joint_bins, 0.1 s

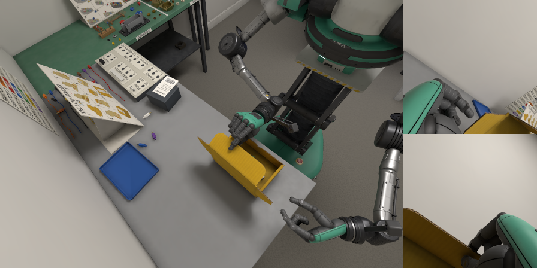R joints 51 31 -76 107 -58 -72 96, 579 -29 1020, 94 0 -33, 33 -1 94, 0, tips 15 46 122, 16 59 126, 6 45 63, -10 43 56, -22 42 50. L joints 26 15 10 75 97 -65 8, 591 191 964, 3 -100 -1, -100 -3 -1, 17, tips 15 -25 124, 16 -69 125, 6 -44 74, -10 -40 66, -21 -39 60. Torso joints 267. Base. Camera 775 129 1559, -26 -42 -87, -72 68 -12

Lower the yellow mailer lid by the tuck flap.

126 124 124 117 111 123 139 0 128 128 128 128 128 128 128 128 128 128 128 128 128 128 128 128 128 128 128 128 128 128 45 128 128 128 128 128 128 128 128 128 128 128 128 128 128 128 128 128 128 128
